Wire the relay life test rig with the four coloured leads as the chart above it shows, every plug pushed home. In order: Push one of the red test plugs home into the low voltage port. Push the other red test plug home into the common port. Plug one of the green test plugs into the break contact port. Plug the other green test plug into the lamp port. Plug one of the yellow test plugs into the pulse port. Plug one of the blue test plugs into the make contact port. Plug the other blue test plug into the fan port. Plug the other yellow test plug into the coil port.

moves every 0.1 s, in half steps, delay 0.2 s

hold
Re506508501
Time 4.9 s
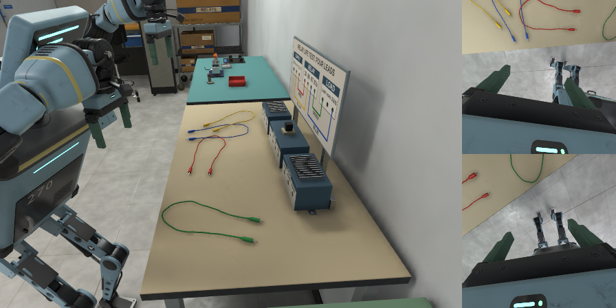C532 R411587418500600500475500403110e388551347 L428560516500600500475500403110e360534539

Re512516501
hold
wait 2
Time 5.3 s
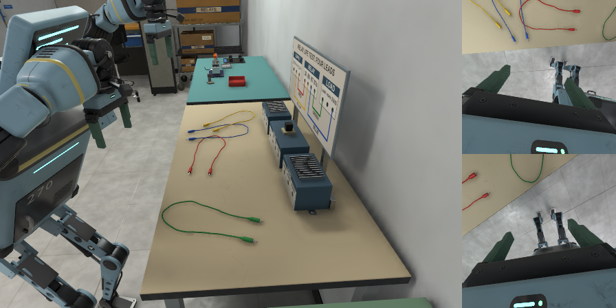C532 R411587418500600500475500403110e389552347 L428560516500600500475500403110e360534539

hold
B501502501
B503505503
B505509505
B507514508
B510518510
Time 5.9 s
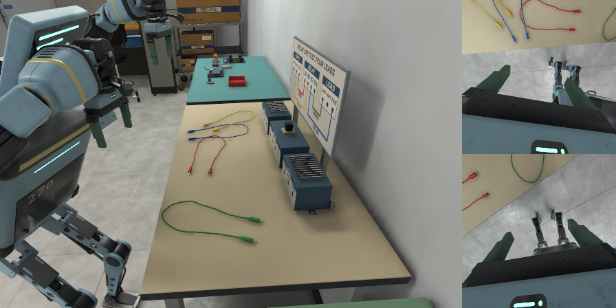C532 R411587419500600500475500403110e390553348 L428559517500600500476500403110e360534540

B512521512
B513524514
B515527515
B516530517
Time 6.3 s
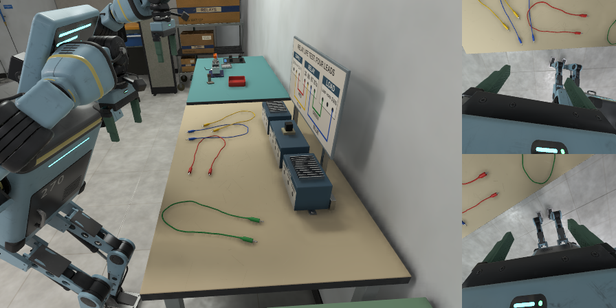C532 R417587428500600500478500402110e399553356 L431559526500600500479500402110e363534547

B517532519
B519535520
B520536520
B520537521
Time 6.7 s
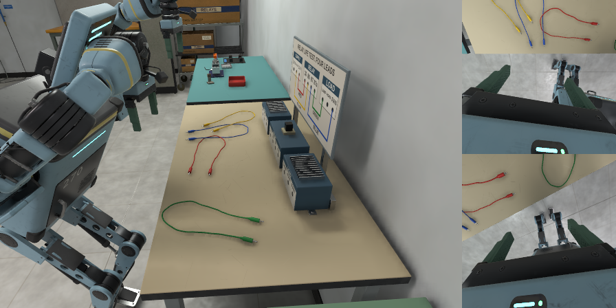C532 R429587446500600500484500401110e416553376 L437560545500600500484500401110e368534564

B520538522
B520538522
B520538522
B520538521
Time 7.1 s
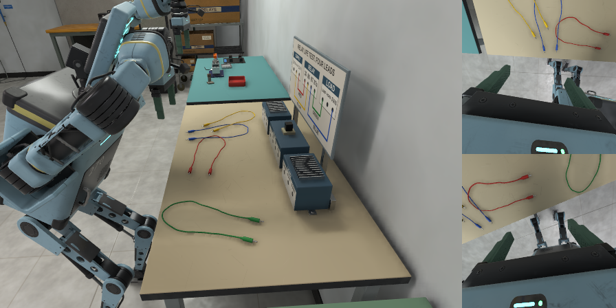C532 R439587465500600500490500401110e428553391 L441560563500600500490500401110e371534576

B520537521
B519535520
B518533519
B517531517
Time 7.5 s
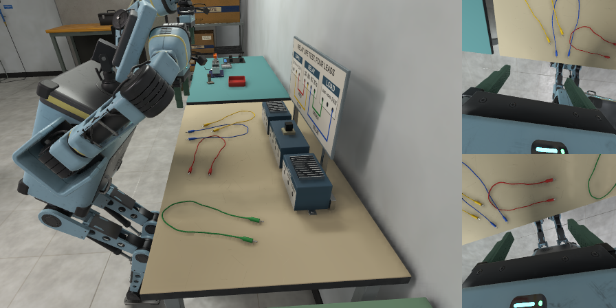C532 R449587487500600500496500400110e443553412 L445560585500600500497500400110e374534593

B515528516
B514525515
B512522513
B510519510
